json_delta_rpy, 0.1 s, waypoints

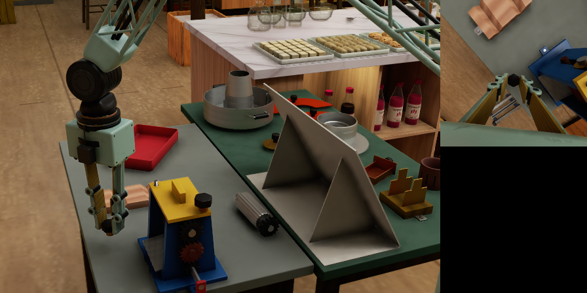R 680 -506 72, -1 1 -100, -70 71 1, 34. Base. Camera 811 558 756, -31 -85 -43, -94 34 1

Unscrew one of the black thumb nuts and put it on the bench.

{"arm": {"position": {"x": 0.0, "y": -0.2, "z": -34.7}, "rotation": {"roll": -0.3, "pitch": -0.2, "yaw": -10.8}, "grip": 0.12}, "base": {"forward": 0.4, "left": 0.0, "turn_left": 0.0}}
